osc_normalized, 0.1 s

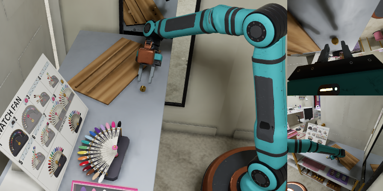R 522 -410 802, 26 66 -71, -93 37 0, 38. Camera 697 738 1729, -11 -74 -66, -99 12 3

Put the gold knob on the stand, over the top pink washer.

[0.014, 0.035, -0.042, 0.001, 0.001, -0.008, 0.31]
